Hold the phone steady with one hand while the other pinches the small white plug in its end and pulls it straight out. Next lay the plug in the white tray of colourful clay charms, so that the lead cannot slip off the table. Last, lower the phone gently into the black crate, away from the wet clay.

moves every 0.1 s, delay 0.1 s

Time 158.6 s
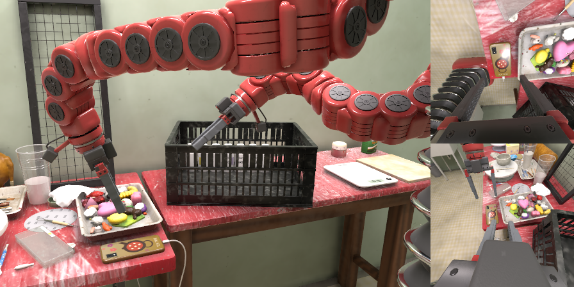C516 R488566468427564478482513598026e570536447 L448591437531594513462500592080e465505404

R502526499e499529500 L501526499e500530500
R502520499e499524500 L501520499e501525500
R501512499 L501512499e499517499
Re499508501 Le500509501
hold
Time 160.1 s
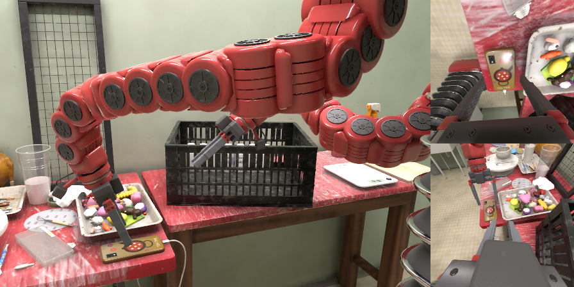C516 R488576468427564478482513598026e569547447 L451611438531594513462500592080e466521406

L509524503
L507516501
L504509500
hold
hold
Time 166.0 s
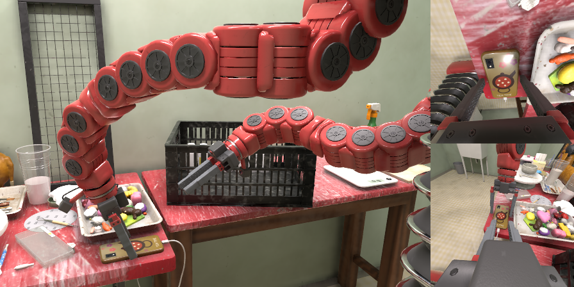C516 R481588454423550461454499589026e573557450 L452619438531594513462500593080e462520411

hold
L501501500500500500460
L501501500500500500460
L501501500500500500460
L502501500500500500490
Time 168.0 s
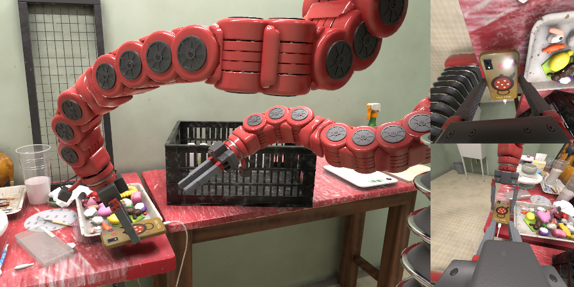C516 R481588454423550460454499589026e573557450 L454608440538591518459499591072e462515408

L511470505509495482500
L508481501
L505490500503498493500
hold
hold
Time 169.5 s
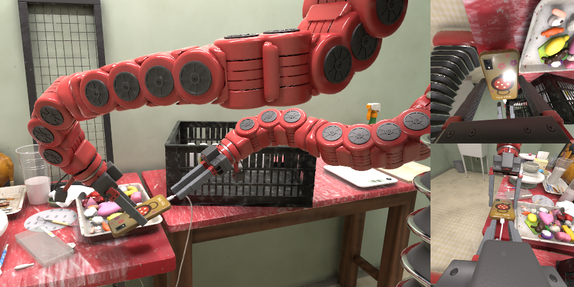C516 R476590452424551460453498588026e571557452 L457599442553579529453499588072e459519402

R493504495500500499500
hold
hold
hold
R501499499500500500474
hold
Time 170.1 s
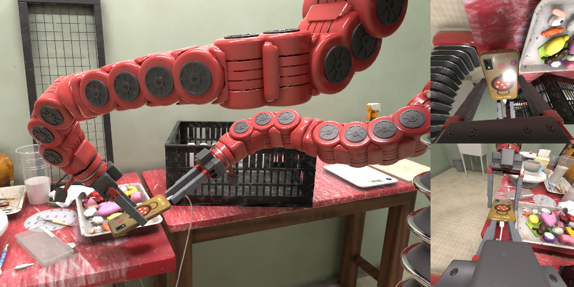C516 R474592451425552460453499588026e569557453 L457599442553579529453499588072e459519402

hold
R502499499
hold
hold
hold
R503498500
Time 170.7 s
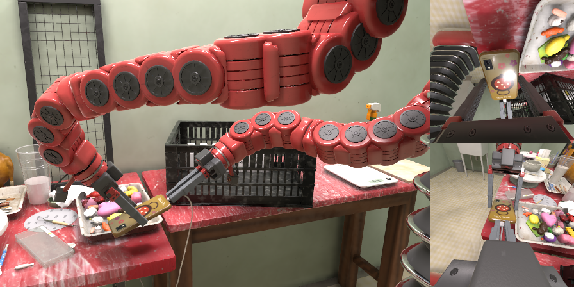C516 R474592451425552460453499588009e569557453 L458599442553579529453499588072e459519402

R505497501
R508496503
R512494505
R515493507
R518491510
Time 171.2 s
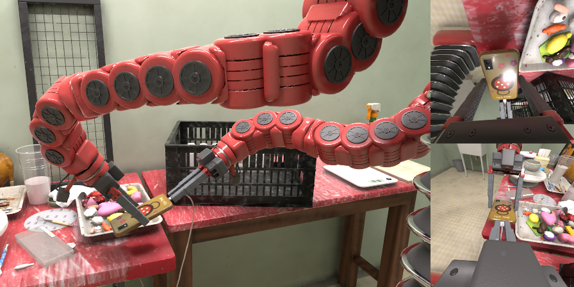C516 R475592451425552460453499588009e570557452 L459599442555579529454499589072e459519402

R519490510
R516493506
R513494505
R510496503
hold
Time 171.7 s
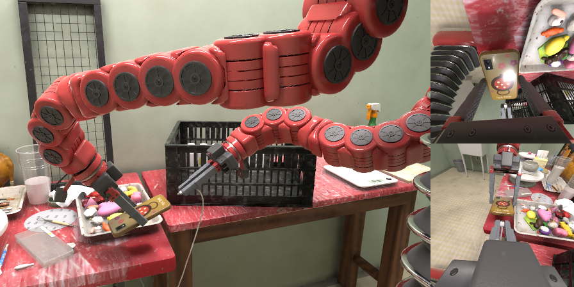C516 R481589455425552460453499588009e572557451 L457599442553579529453499588072e459519402

hold
hold
hold
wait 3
R500502500502500497500 L500498499500500501500
R499508501504500493500 L499499499499500502500
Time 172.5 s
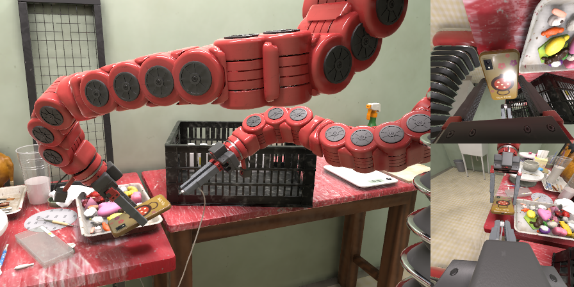C516 R482589455425552460453499588009e573557451 L457599442553579529453499588072e459519402

R498517502508500485500 L498499498499500503500
R498525503512500478500 L497500497498501504500
R499528504515501472500 L495501496497501504500
R502525506517501469500 L494501496497501505500
R507518507518501467500 L494501496497501505500
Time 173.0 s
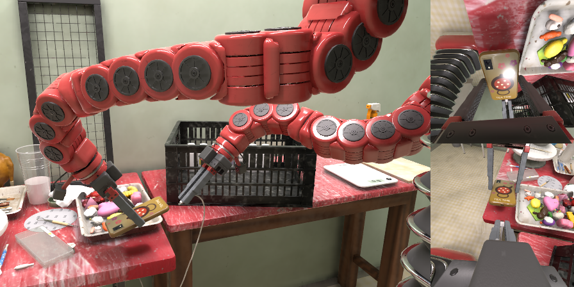C516 R481597456440573468452499588009e567553453 L456600441550582527454499589072e459517402

R512512507519501466500 L495501496497501505500
R516502507519501467500 L495500496497501505500
R519495506519501467500 L495500496497501505500
R521486505518501468500 L493500496497501505500
R522481506518502470500e449431499 L493500495497501506500
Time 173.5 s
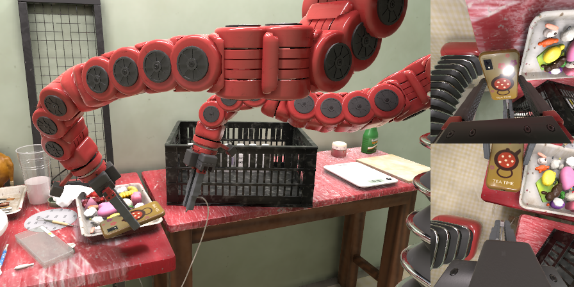C516 R485601458477597490452498588009e551537455 L453601440545586523455500589072e460515404

R512483506515504479500e458444490 L493499495497501506500
R496490506511505491500 L493499495497501506500
R474504507507507508500 L494499495497501505500
R457517509505508521500 L494499496497501505500
R445523513503508531500 L494499496497501505500
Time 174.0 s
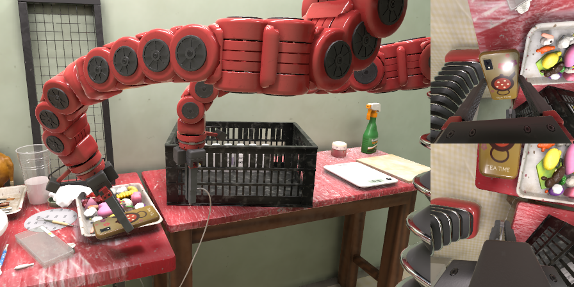C516 R484598461495600508457491590009e537519453 L450602438539590518456501590072e460512406

R440523515502508536500 L494499496497501505500
R442518517502508538500 L494499495497501505500
R447513518502509539500 L494498496497502504500
R456511517502508534500 L495498496497501504500
R466513514502506528500 L496498497498501503500
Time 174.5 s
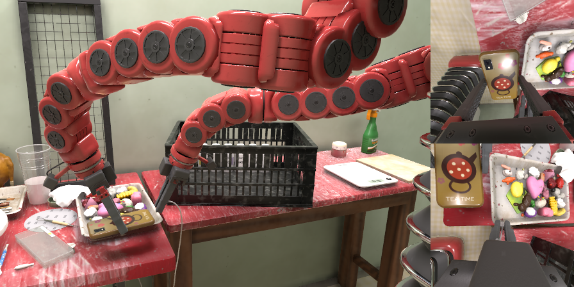C516 R462607466454588512475474593009e542535453 L447602437534593514458502591072e461509407

R477519509501503519500 L498498498
R485523506e491504503
R493524502e486496499 L500498500500500501500
R497517502e485494493
Re490495491
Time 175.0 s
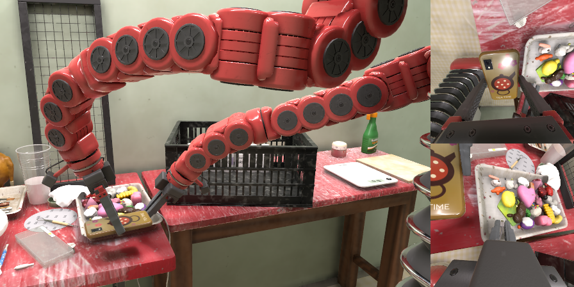C516 R454615469438577514484470594009e543543453 L446602436531594512458502591072e461508408

L501497499
R501497500501501501500
hold
L501498500
hold
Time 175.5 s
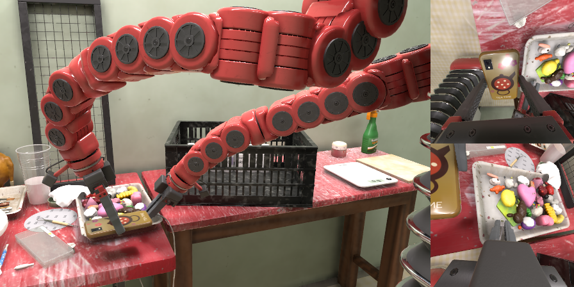C516 R453617470437576515485469594009e540541451 L446602436531594512458502591072e461508408

hold
hold
hold
L501498499
hold
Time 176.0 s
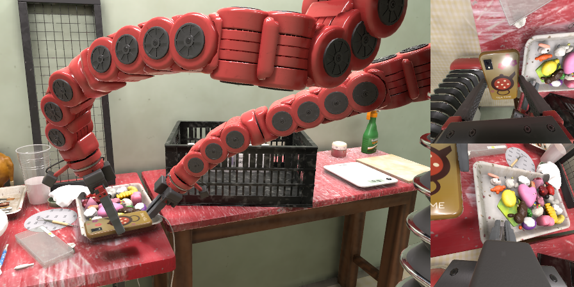C516 R453617470437576515485469594009e540541450 L446602436531594512458502591072e461508408

hold
hold
hold
hold
hold
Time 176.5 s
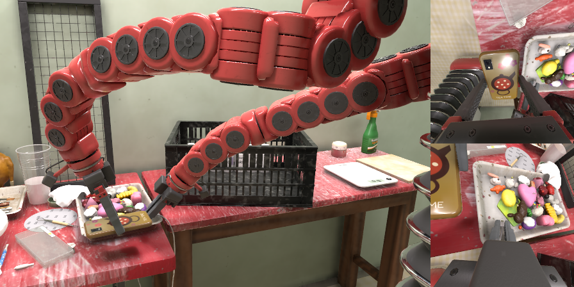C516 R453617470437576515485469594009e540541450 L446602436531594512458502591072e461508408

hold
R503498499500500500510
R503497499500500500507
hold
hold
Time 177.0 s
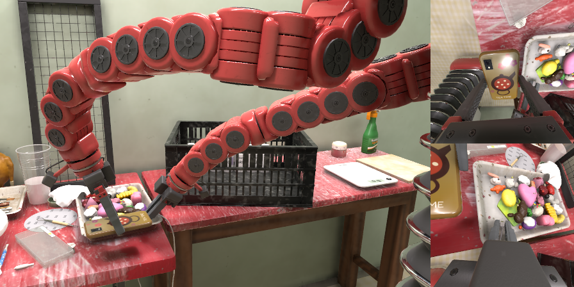C516 R453617470438577515485469594016e540541450 L446602436531594512458502591072e461508408

Re503504502
R503495498500499500500
R505489498e514518505
R506479498e519518502
R507472498
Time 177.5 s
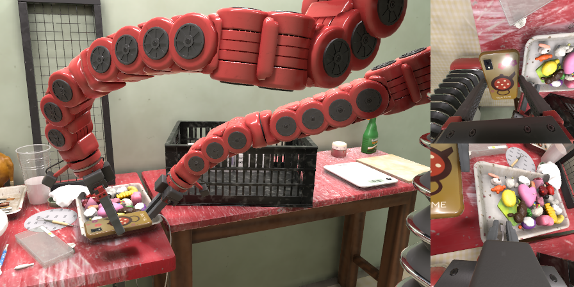C516 R454616469438577515484469594016e542544451 L446602436531594512458502591072e461508408

R506472498
R506477498500501500500
hold
hold
hold
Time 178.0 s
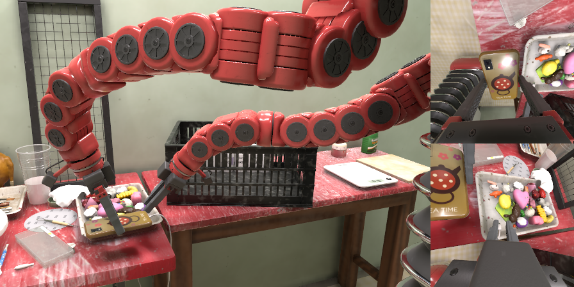C516 R456607469438577515485469594016e548549450 L446602436531594512458502591072e461508408

hold
R501498500
hold
hold
R501494499e499494501 L502493500e498495501
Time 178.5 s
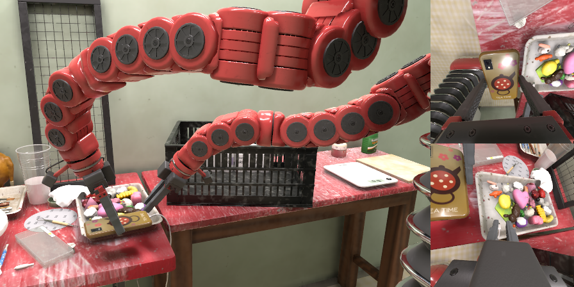C516 R456607469438577515485469594016e548549449 L446602436531594512458502591072e461508408

R502487499e499487501 L501486500e498488502
R502477499e499478501 L501476499e498479502
R502468500e499472501 L501468499e499472501
R501466500e498470501 L502466499e500471500
R501468499e498471501 L502467499e499473500
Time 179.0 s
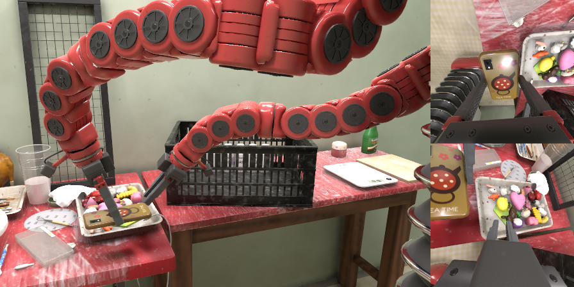C516 R456600469438577516485469594016e548544449 L446596436531594512458502591072e461503408

R501472499e498473501 L502471500e499476500
R501474499e498473501 L501473500e498476501
R501473499e498472501 L501472500e498475501
R501475499e498472502 L501474499e497476501
R501481500e498475502 L501480499e498482501
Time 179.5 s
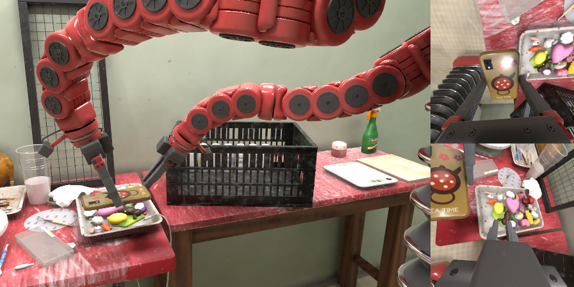C516 R456590469438577515485469594016e548534449 L446585436531594512458502591072e461492408

R501489500
hold
hold
hold
hold
hold
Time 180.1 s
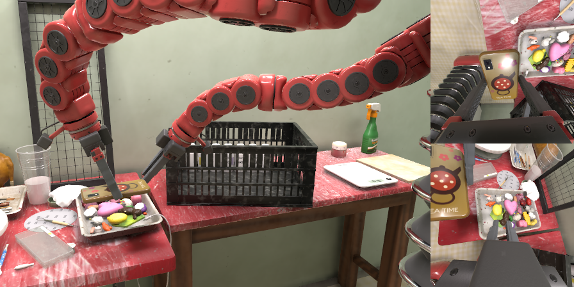C516 R456586469438577515485469594016e548528449 L446582436531594512458502591072e461487409

R502503500e498503501 L502502499e499506501
R501510500e498511501 L502510500e499513501
R501520499e498520501 L502519500e499523501
R501528499e498527502 L501528500e499531501
R501535499e498531502 L501534499e498537501
R502536500e498532502 L501536499e498538501
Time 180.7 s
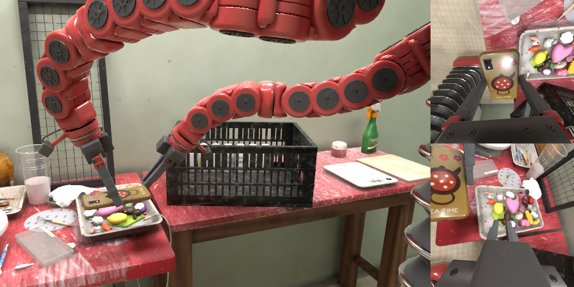C516 R456592469438577515485469594016e548533449 L446587436531594512458502591072e461493409

R501534499e498531502 L502533499e499536501
R501532500e498531502 L502532500e499535501
R501530500e498530501 L502529500e499533501
R501528500e499530501 L501527500e499532501
R501522499e499527500 L501520499e500526500
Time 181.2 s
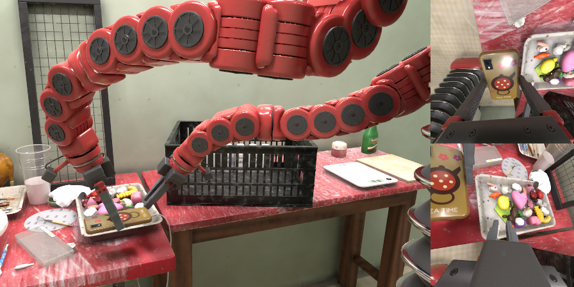C516 R456606469438577515485469594016e548546450 L446601436531594512458502591072e461506409

Re499517500 L501512499
hold
hold
hold
hold
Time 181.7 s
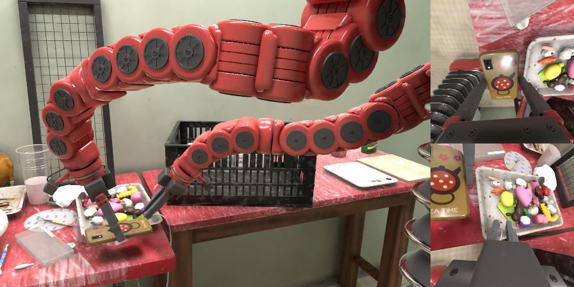C516 R456611469438577515485469594016e548553449 L446607436531594512458502591072e461512408

R501500500497498503504
R501500501494497506500
R502501501488494512500
R501500500483491517500
R500499501481490520500e525513542
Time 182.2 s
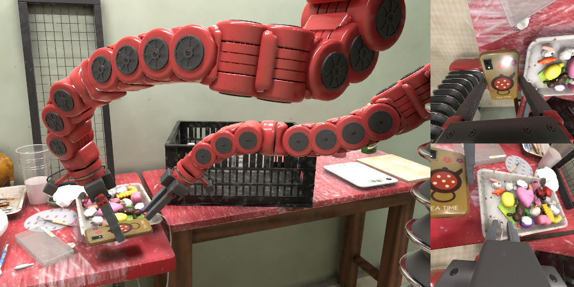C516 R456612469433574507483475595020e550555452 L446607436531594512458502591072e461512409

R500498502481490521500
R500501503484492517500
R501503505489495512500
R501505505494498507500
R502505503
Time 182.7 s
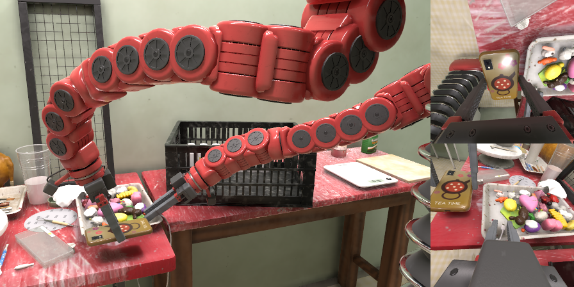C516 R455614469419557485476492597020e557559467 L446607436531594512458502591072e461513408

hold
R501500499
hold
hold
R502498499
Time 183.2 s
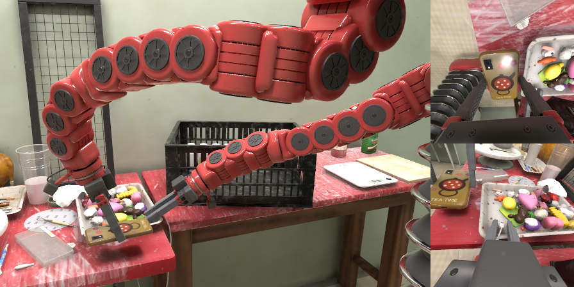C516 R455615470418554484476493597020e557560469 L446607436531594512458502591072e461513409

hold
hold
R502498499500500500480
hold
hold
hold
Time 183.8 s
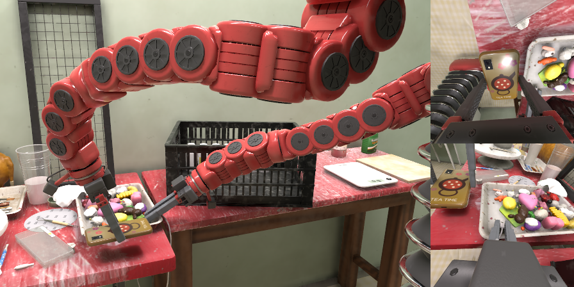C516 R455615470418555484476493597010e557560469 L446607436531594512458502591072e461513408

hold
hold
hold
hold
hold
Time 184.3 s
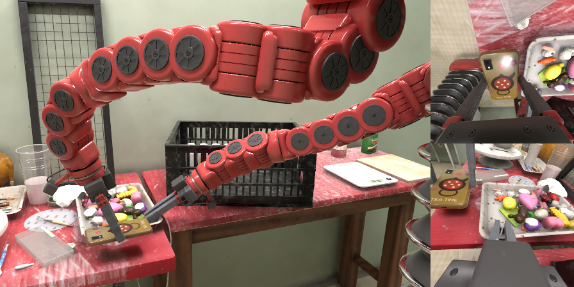C516 R455615470418555484476493597010e557560469 L446607436531594512458502591072e461513408

R502497499
hold
hold
hold
R503493498
R505487498
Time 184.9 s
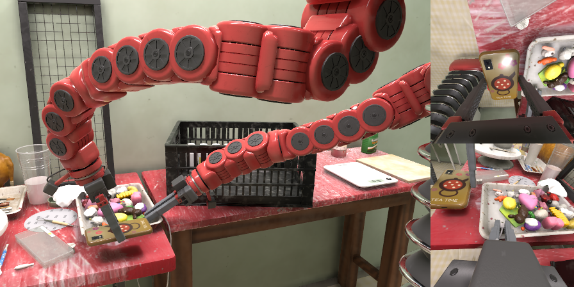C516 R455615470418555484476493597010e557560469 L446607436531594512458502591072e461513408

R509477497500499498500e509495498
R513470495501499495500e510493490
R521472493503499487500
R529479491505500479500
R538491489507501470500
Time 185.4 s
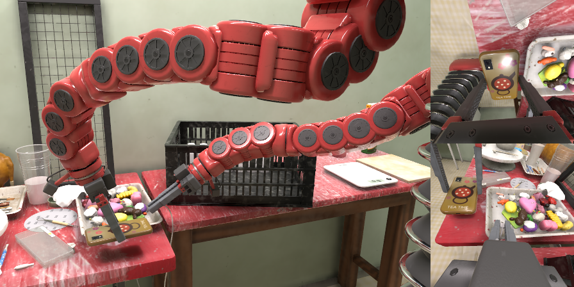C516 R459607468422561483474493596010e560559465 L446607436531594512458502591072e461513408

R544497487508501464500
R550501484509501461500
R555501481509500459500
R558500478509500459500
R560499477509500458500
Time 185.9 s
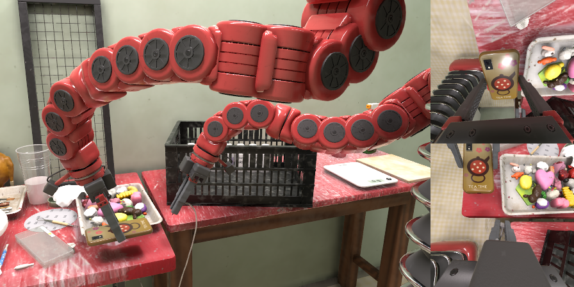C516 R477607463457590492472495596010e555551454 L446607436531594512458502591072e461513409

R561499476509499458500
R561498476509499458500
R560498477509499459500
R558498480509499462500e460453489
R550497484507499468500
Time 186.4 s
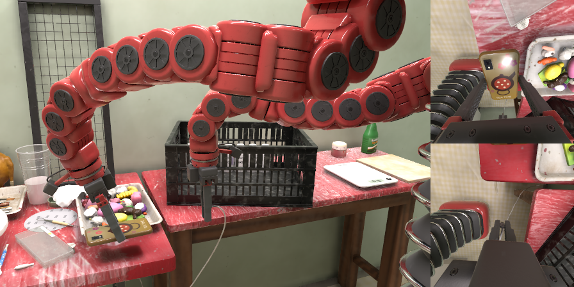C516 R499608454509600505469498595010e544536448 L446607436531594512458502591072e461513409

R538495487505500477500
R523495490503500486500
hold
R506497496500500497500
R505498498
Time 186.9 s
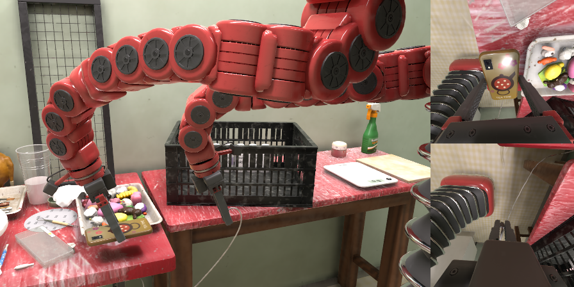C516 R510607451533594511469500595010e533525443 L446607436531594512458502591072e461512409

hold
hold
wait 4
R503499500
hold
hold
